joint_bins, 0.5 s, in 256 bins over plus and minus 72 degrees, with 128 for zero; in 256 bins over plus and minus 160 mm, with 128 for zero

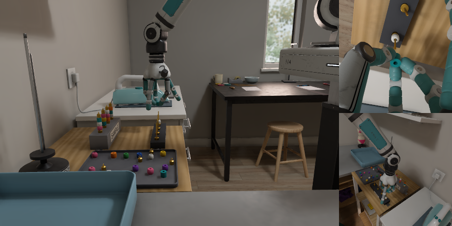R joints 32 43 96 0 41 12, 537 -300 116, 0 0 -100, 71 -70 0, 10, tips 0 -13 146, 89 -29 145, 8 11 146, -8 11 146, -95 -31 143. Torso joints 748. Base. Camera 632 669 313, -14 -96 -24, -99 15 -2

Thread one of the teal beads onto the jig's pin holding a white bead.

128 132 127 128 124 128 0 128 128 128 128 128 128 128 128 128 128 128 128 128 128 128 128 128 128 128
